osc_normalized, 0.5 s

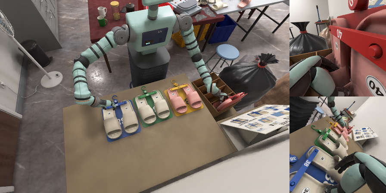R 466 -434 926, 1 1 -100, 25 97 2, 40, tips 12 13 104, 17 66 105, 3 66 106. L 609 463 707, 65 10 -75, 14 -99 -1, 42, tips 12 -14 104, 18 -68 105, 3 -70 105. Base. Camera 890 -340 1715, -48 16 -86, 32 95 0

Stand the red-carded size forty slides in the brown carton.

[0.000, 0.000, 0.000, 0.000, 0.000, 0.000, 0.02, 0.000, 0.000, 0.000, 0.000, 0.000, 0.000, 0.000, 0.000, 0.000, -0.005, 0.003, 0.007, 0.000, 0.000, 0.000, -0.22, -0.019, 0.216, 0.066, -0.008, -0.158, 0.029, -0.004, -0.095, 0.014, 0.000, 0.000, 0.000]
